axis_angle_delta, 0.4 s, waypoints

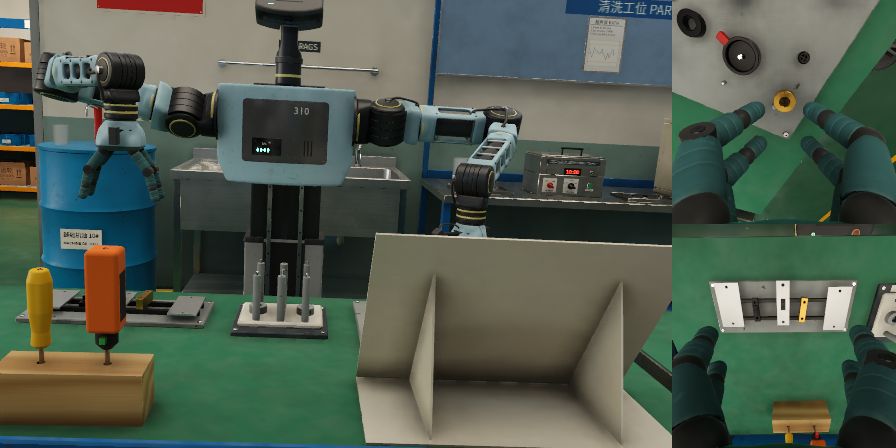R 392 -290 226, 0 0 -100, 0 100 0, 112, tips 19 -66 131, 19 66 131, -19 66 131, -19 -66 131. L 332 391 51, 0 0 -100, -89 -45 0, 33, tips 19 24 131, 19 -25 131, -19 -25 131, -19 25 131. Base. Camera 1563 62 415, -98 4 -19, 4 100 5

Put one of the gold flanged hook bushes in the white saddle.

right position: 0.0 0.0 0.0; rotation: -0.72 0.69 -0.04 0.1; thumb: 0.0 0.0 0.0; index: 0.0 0.0 0.0; middle: 0.0 0.0 0.0; ring: 0.0 0.0 0.0
left position: -0.2 0.1 -2.7; rotation: 0.24 0.55 0.80 0.2; gripper: 3.3; thumb: 0.0 0.0 0.0; index: 0.0 0.0 0.1; middle: 0.0 0.0 0.1; ring: 0.0 0.0 0.0
base: 0.0 0.0 0.0
